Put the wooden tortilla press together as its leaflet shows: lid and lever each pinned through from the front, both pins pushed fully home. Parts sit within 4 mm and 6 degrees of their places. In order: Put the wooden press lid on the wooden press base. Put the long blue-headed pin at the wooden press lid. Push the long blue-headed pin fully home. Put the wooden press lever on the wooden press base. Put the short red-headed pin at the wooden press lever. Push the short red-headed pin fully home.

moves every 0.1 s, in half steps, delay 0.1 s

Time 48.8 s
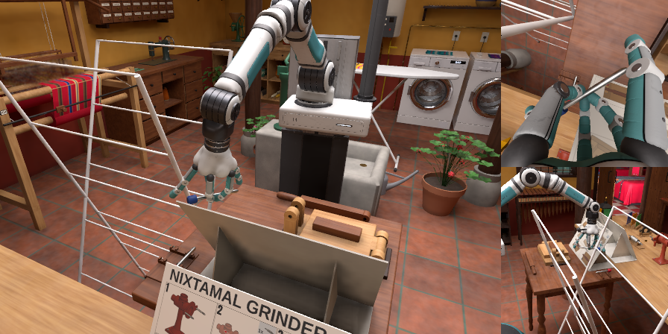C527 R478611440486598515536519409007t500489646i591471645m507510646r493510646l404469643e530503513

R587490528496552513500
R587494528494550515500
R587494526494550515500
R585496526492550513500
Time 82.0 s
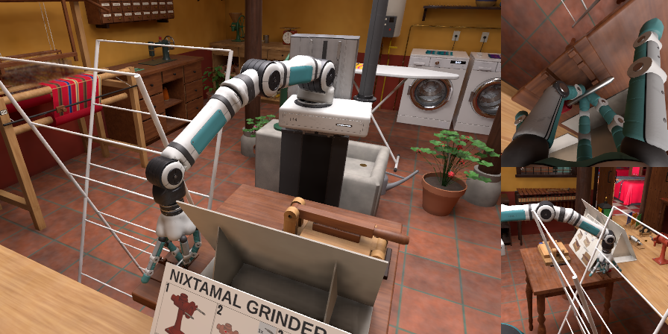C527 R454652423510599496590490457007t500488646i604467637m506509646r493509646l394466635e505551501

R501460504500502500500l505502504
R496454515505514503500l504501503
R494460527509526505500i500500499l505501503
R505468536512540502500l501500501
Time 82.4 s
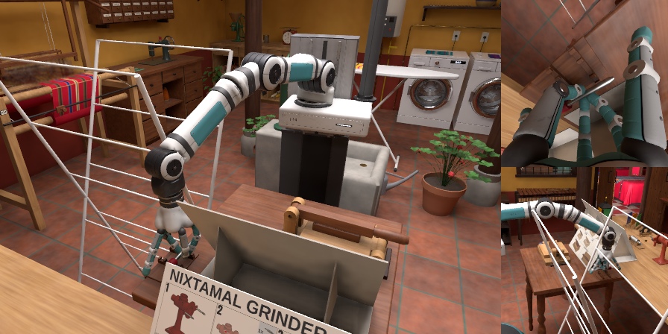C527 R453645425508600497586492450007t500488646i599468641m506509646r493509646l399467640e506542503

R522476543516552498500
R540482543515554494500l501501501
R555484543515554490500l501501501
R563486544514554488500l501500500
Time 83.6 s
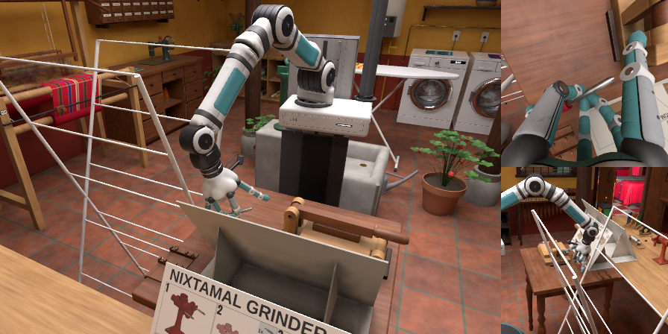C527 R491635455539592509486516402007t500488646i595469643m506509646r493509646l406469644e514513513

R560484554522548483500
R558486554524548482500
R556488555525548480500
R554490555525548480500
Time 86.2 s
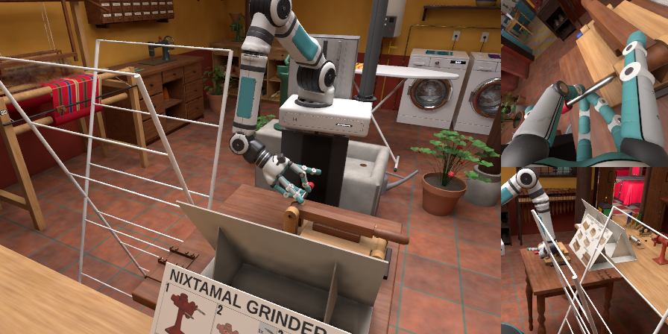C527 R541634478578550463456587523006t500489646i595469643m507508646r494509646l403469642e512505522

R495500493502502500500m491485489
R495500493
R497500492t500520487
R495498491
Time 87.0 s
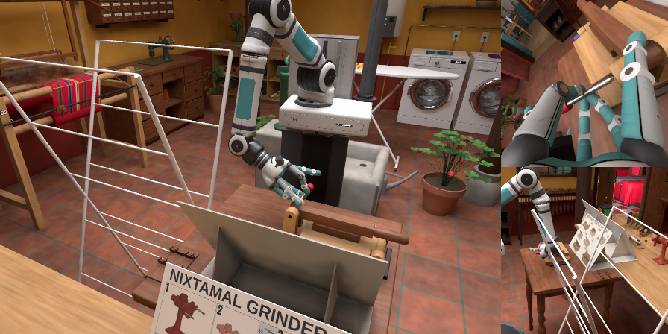C527 R540634476578550463456587524006t500489646i595469643m506509646r494509646l404469642e512506522

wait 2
R500498500
R497500496502498498500
R497500492504498497500
R495498491
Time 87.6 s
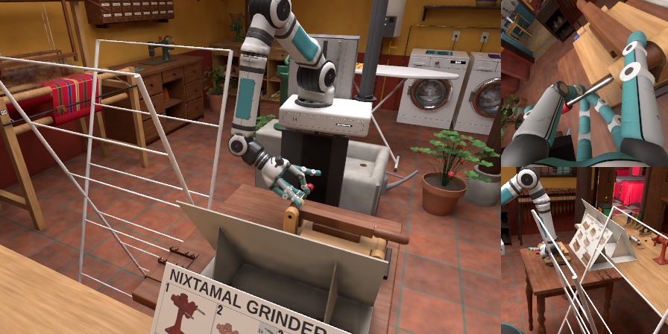C527 R540634476579550464457587524006t500489646i595469643m506509646r494509646l404469642e511507521

R492498489
R490498485
R490498483t500520486m494485490r510484489
R500500502500500500500
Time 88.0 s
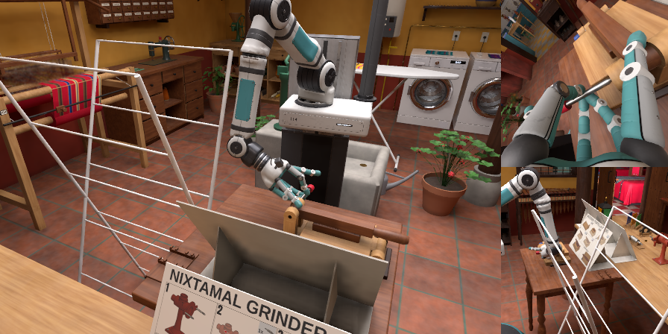C527 R539634474579550465457587525006t500489646i595469643m504509645r492509646l404469642e512507521

R501498508
hold
hold
hold
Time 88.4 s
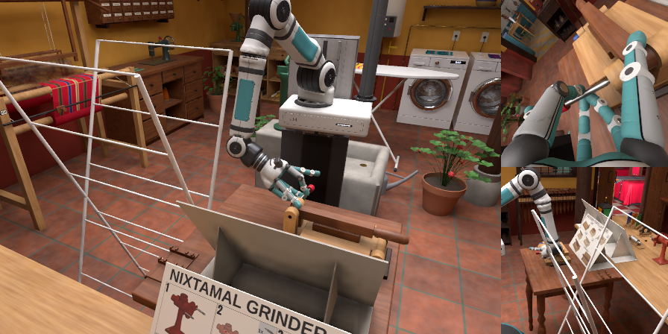C527 R539634475579550465457587525005t500489646i595469643m505508646r493509646l404469642e511507521

hold
R501500504498500500500
R501502506496498499500
R503504506493496495500m495485491r509484489
R502504502493496495500
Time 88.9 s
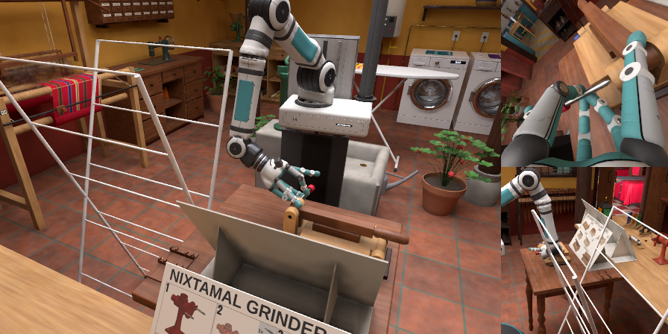C527 R540635475581547465458588522005t500489646i595469643m505508646r493509646l404469642e510508520

R500502500495498497500
hold
hold
hold
R498498498
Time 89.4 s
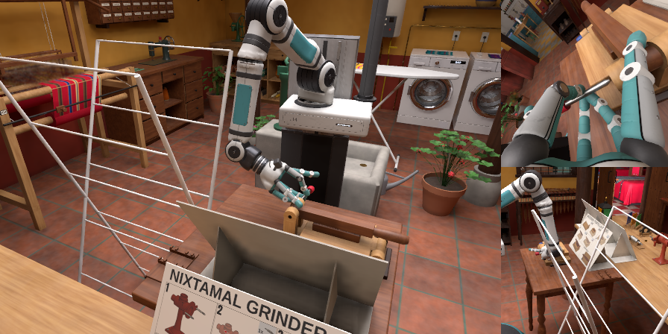C527 R540635475582546464459589520005t500489646i595469643m506508646r493509646l404469642e509510520

R497498494
R497500492
R497500492
R495498493
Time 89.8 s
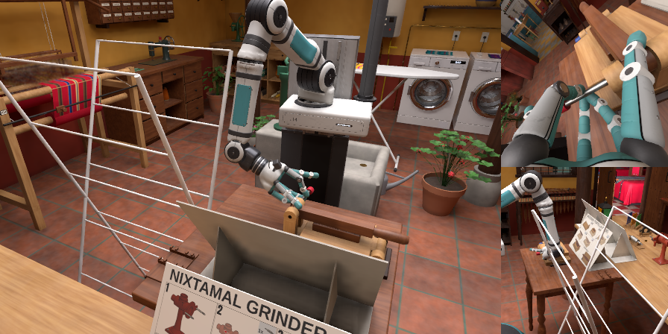C527 R539636473582546464459589520005t500489646i595469643m506508646r493509646l404469642e509510519

R495496491
R495498491
R497498492m496484491r508483488
R497498492
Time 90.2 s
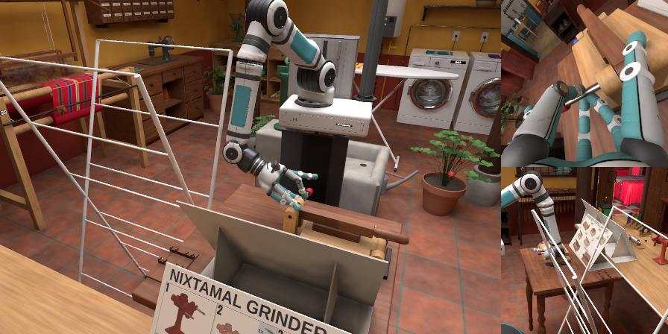C527 R538635471582546464459589520005t500489646i595469643m506508646r493509646l404469642e509511518

R495498493
hold
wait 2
Rt500511494i502499499m498492496r504491495l498500499
Rt500501500i501500500m499500500r500499500l499500500
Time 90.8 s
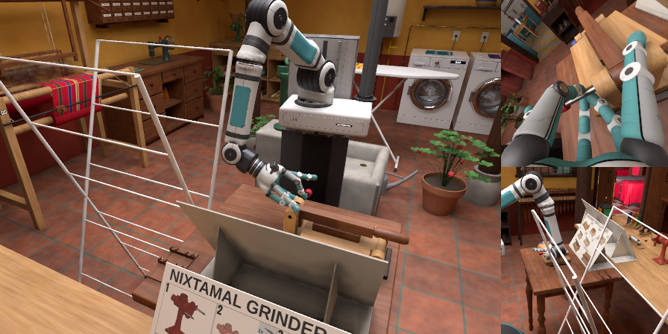C527 R537635470582546464459589520005t500489646i595469643m506508646r494509646l404469642e509511518

Rt500499500m500501500r500501500
Rr500501499
Rt500500499m501500499r500500499l501500500
R498496502t500499499i502499499m501501499r499501499l500499500
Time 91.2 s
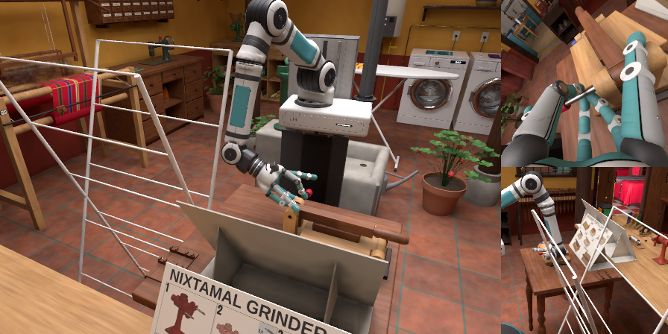C527 R537635470582546464459589520010t500487646i594470644m507510647r492511647l403469642e509511518

R487488510498502502500t500498500i504499497m502502500r499501500l498499499
R476478516497502505500t500498500m502502500r498501500l497499498
R480472517496488513500t500499500i503499498r499501500
R492470515495468521500i509497494l494498495
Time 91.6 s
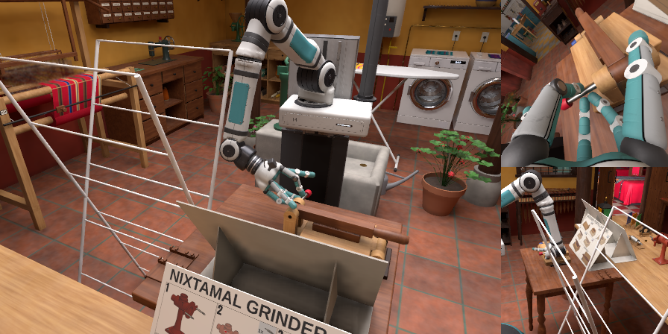C527 R533632472580547464456588518014t500485646i597469642m509512646r491512646l402468641e510507522

R504474512495454525500i511496491l488496491
R508480511496448529500i508497493
R510484511496446529500l492498493
R510486511496446529500i505499496l496499496
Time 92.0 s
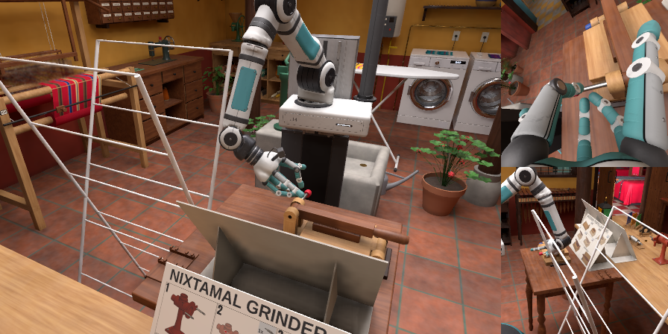C527 R534628475577563490437577496015t500485646i604466637m509513646r491513646l394465635e519500522

R510488511498446529500l496499497
R510490511498446529500i504499497l496499496
R512492510498444527500i504498497
R514492510500444526500i504498496l496499497
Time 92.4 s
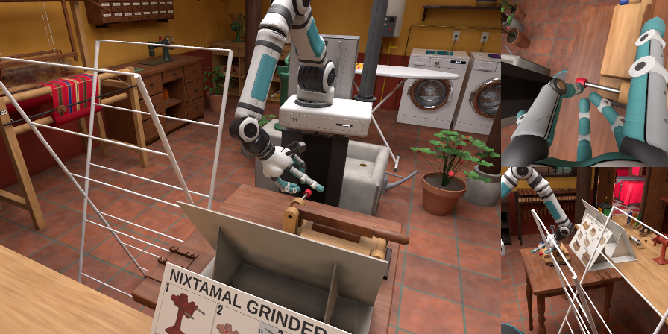C527 R536626478560578517429562466015t500485646i608465634m509513646r491513646l393465635e530496520

R514494512502444526500l497499497
R514494512502444526500i504499496
R514494512501444524500l496498497
R514496512501444524500l496498497
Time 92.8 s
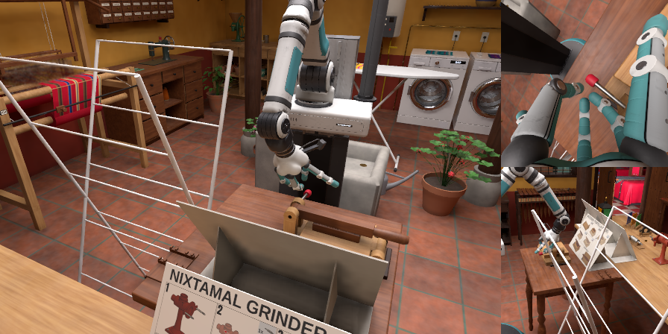C527 R538625481531587538440549437015t500485646i609464632m509513646r491513646l394466635e542493519

R512498514503444524500
R514498514503444522500l496499496
R514498514503442522500
R512498514505442521500
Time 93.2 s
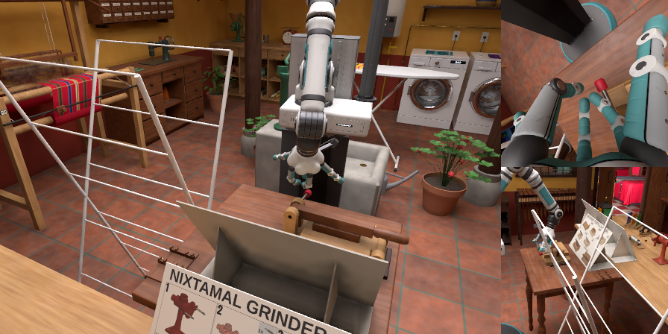C527 R540625483496589546464542417015t500485646i609465633m509513646r491513646l391464632e553491519

R512500514507444521500l497499498
R512502516507444519500
R512502516507442519500l497499497
R512502516509442519500
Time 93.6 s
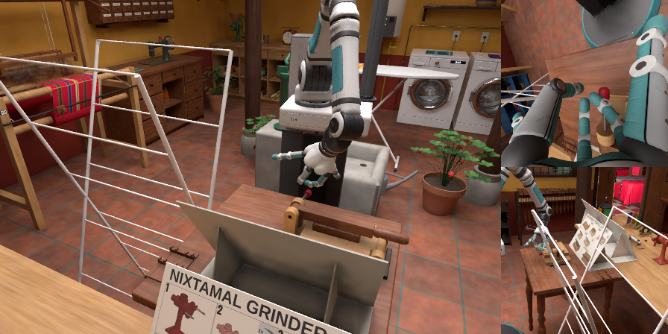C527 R542625486463583541497544410015t500485646i609465633m509513646r491513646l389464631e563491520

R512502516508442517500
R512504516510442517500
R510504515510442517500
R510506515510444517500
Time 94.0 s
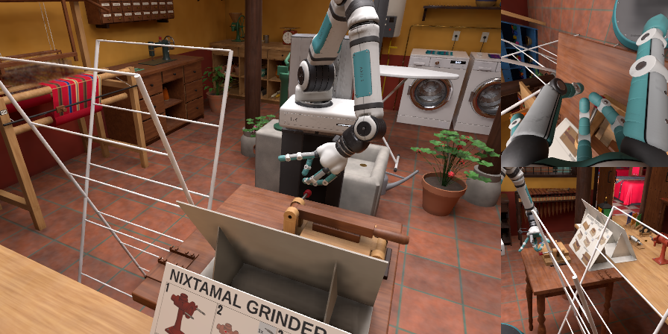C527 R544626489437573524530552420015t500485646i609465633m509513646r491513646l387463629e572491521

R510506517512444516500
R508508517514442514500
R508508517514442514500
R508510515514444514500
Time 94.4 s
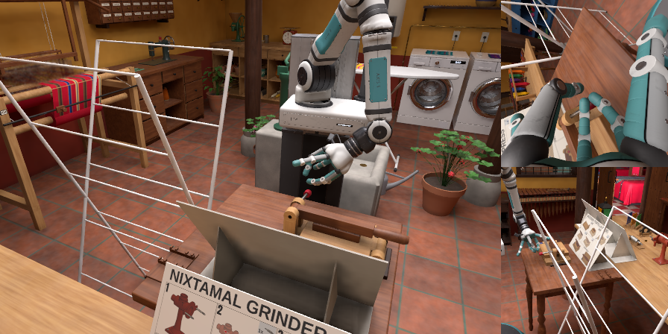C527 R546628491423564499554564445015t500485646i609465633m509513646r491513646l387463629e581492523

R508512515516444514500
R506516513518448512500
R504518512515458508500
R501520508513468506500
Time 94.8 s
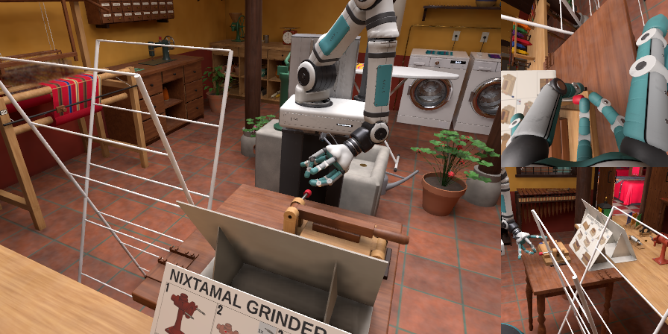C527 R548631493422558475563575479015t500485646i609465633m509513646r491513646l387463629e588495523

R500520502509480505500
R498518498507490503500
hold
R498502502
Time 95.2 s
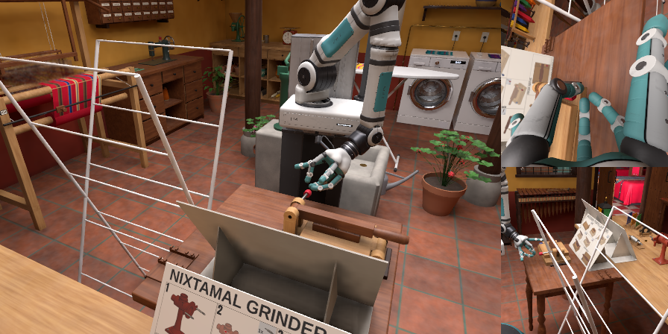C527 R548635493424557468562578492015t500485646i609465633m509513646r491513646l387463629e591498520

hold
hold
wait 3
R496498501
hold
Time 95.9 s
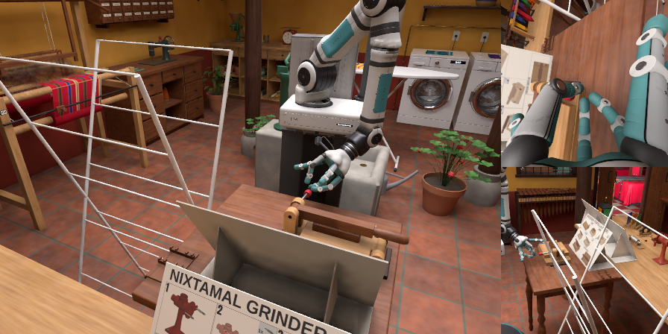C527 R548635493424557469562578492015t500485646i609465633m509513646r491513646l387463629e591498520

hold
R498500502
hold
R498500500
R497502490
R495504480
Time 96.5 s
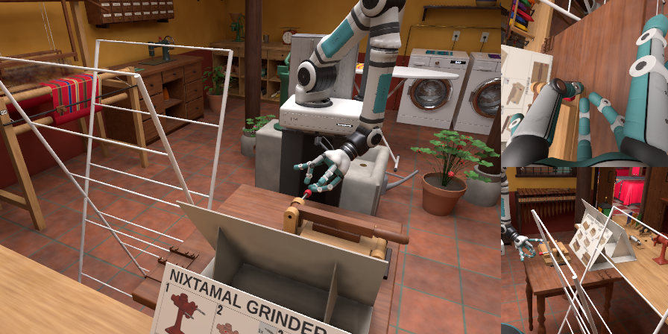C527 R548636492424557469562578492015t500485646i609465633m509513646r491513646l387463629e590498519

R493502479
R491498481
R490494485
R490492485
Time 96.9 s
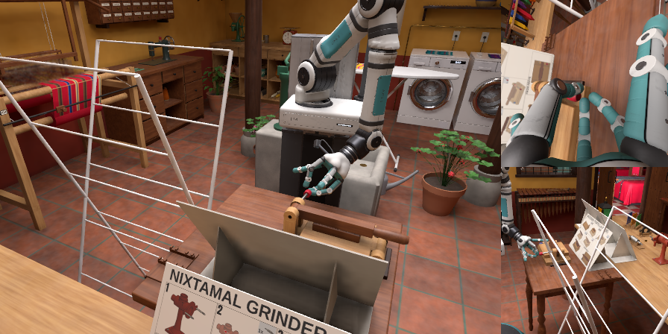C527 R546636487424557469562578492015t500485646i609465633m509513646r491513646l387463629e588499517

R487490482
R482490476t500499501r498500501
R482492472r497500501
R482494470
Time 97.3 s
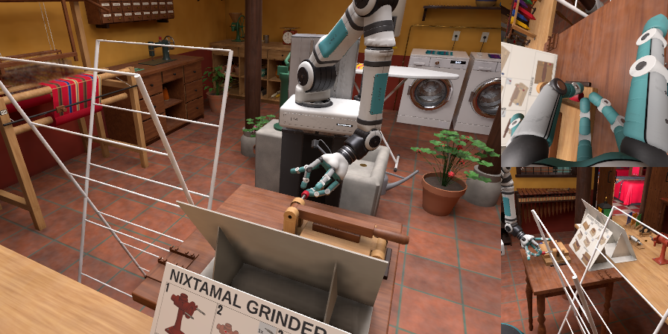C527 R543634482424558469562578492015t500484647i609465633m509513646r492513646l387463629e583498516

R483496468
R484496470
R484496474
R487498478r500501500
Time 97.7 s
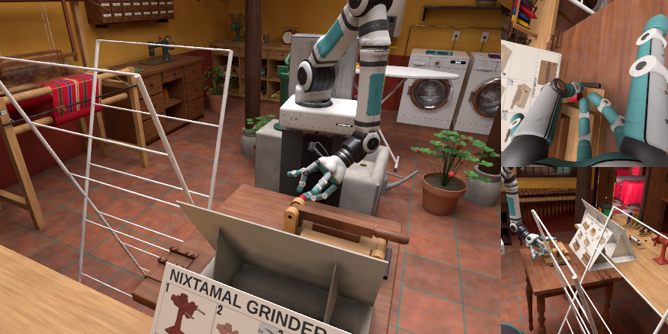C527 R539633475424557469562578492016t500484647i609465633m509513646r490512646l387463629e579498514

R490498485
R495498491
R495498495
R495498495r498500501
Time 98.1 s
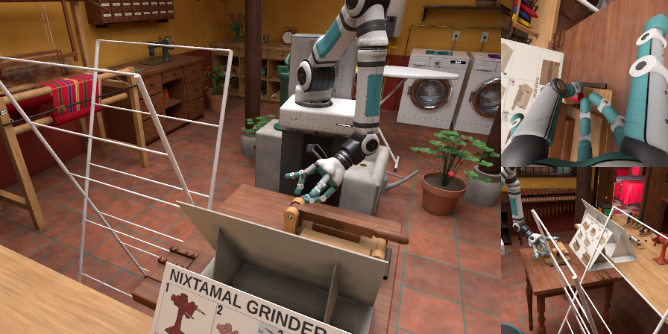C527 R538633472424557469562578492015t500484647i609465633m509513646r493513645l387463629e578498513

hold
R496500499r495499502
Rr494500502
Rr493500503
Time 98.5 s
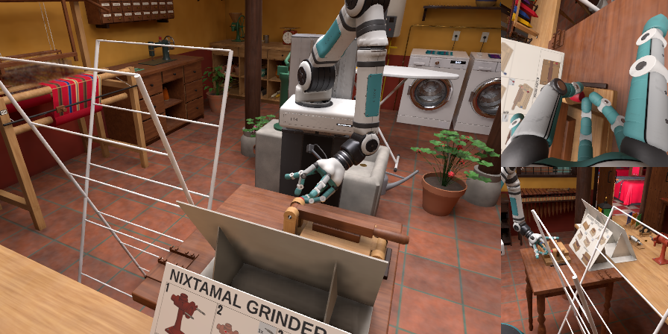C527 R538633471424558469562578492014t500484647i609465633m510512646r495513645l387463629e578498513

Rr492500503
Rr491500503
R498498502t500499500m501502500r489502503
R509492519t500495500m503505500r486505503
R524486539t500492499m505507500r483509502
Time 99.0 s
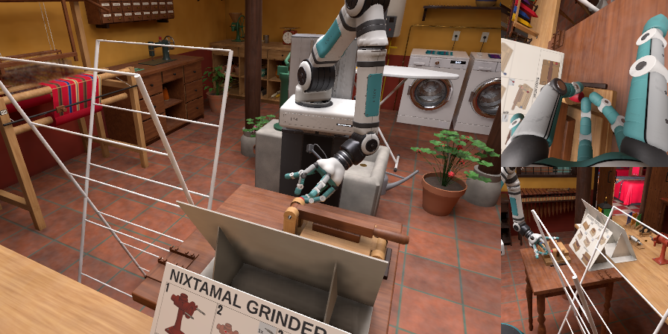C527 R539633473424558469562578492019t500482647i609465633m510514646r488514647l387463629e578498514

R546478552t500490499m506509500r489511500
R565472555t500489500m507509500r497510499
R576468548t500489500m507510500r499509499
R574468538t500489501m507510501r498508500
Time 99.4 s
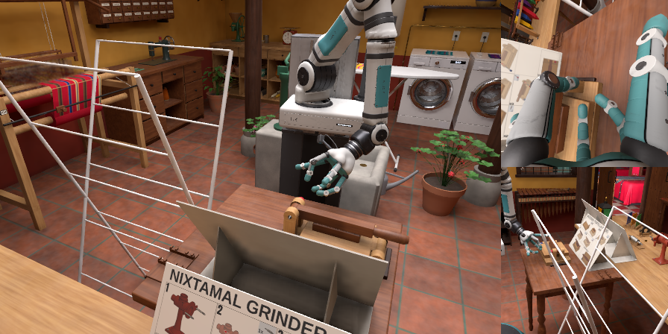C527 R552627484424557468562578492046t500469646i609465633m518524646r480526647l387463629e587493525

R559476528t500489500m507510500r496508500
R541484518t500491500m505508500r496507500
R521492509
hold
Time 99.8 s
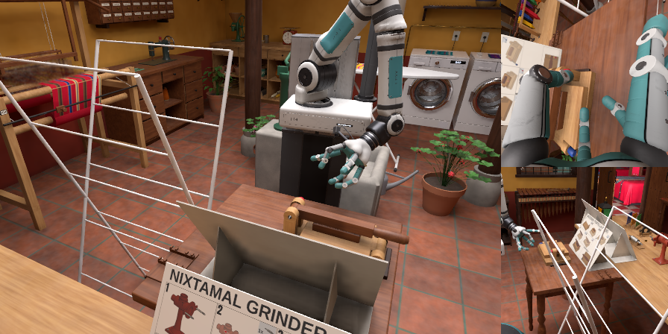C527 R562624488424557468562578492068t500457646i609465633m524534646r475534647l387463629e591490531

hold
hold
hold
hold
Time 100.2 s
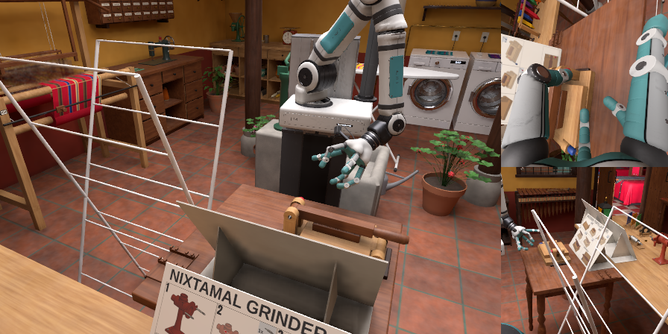C527 R562624488424557469562578492070t500457646i609465633m525535646r475535647l387463629e591490531

hold
hold
hold
hold
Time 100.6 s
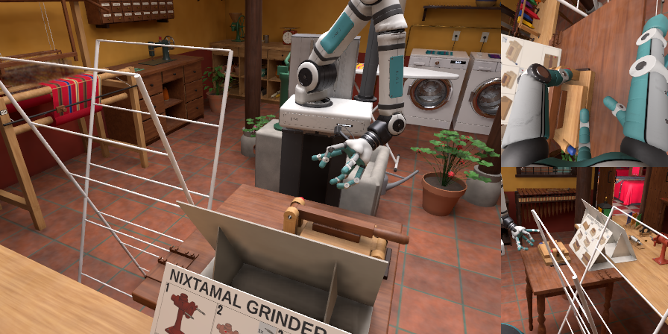C527 R562624488424557469562578492070t500457646i609465633m525535646r475535647l387463629e591490531

hold
hold
hold
hold
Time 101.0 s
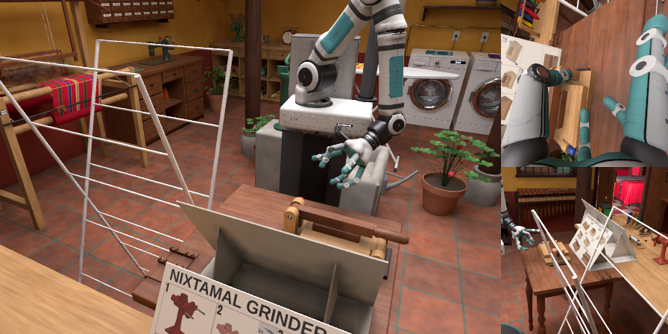C527 R562624488424557469562578492070t500457646i609465633m525535646r475535647l387463629e591490531

done
